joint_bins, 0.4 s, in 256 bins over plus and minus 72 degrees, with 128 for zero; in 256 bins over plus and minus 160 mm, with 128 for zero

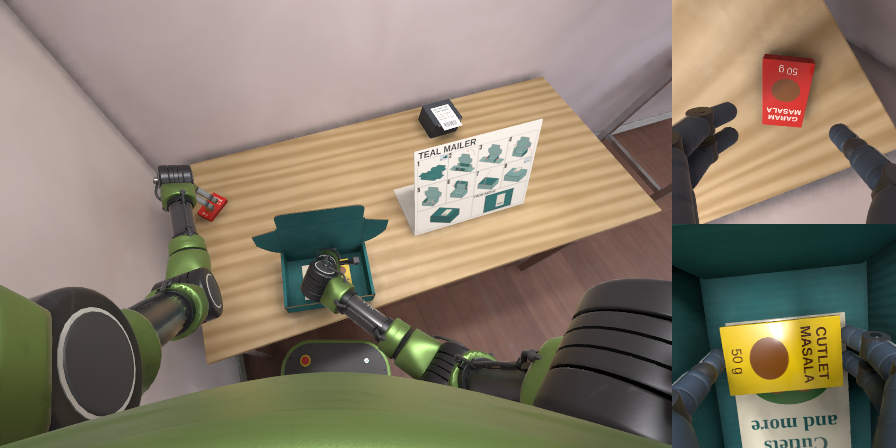R joints -51 -5 85 -42 -63 -130, 374 -15 816, 4 -29 -96, -99 -14 0, 92, tips 0 -56 146, 12 53 147, -12 53 147. L joints 22 18 68 -22 -49 -126, 613 439 876, 19 -11 -97, 47 88 -1, 77, tips 0 47 146, 12 -47 147, -12 -46 147. Torso joints 762. Base. Head 0 64. Camera 95 1 1747, 44 0 -90, 0 -100 0

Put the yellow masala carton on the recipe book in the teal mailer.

128 128 128 128 128 128 211 128 124 128 128 133 128 128 133 128 126 136 102 118 143 142 156 128 128 128 128 128 128 128 128 128 128 128 128 128 128 128
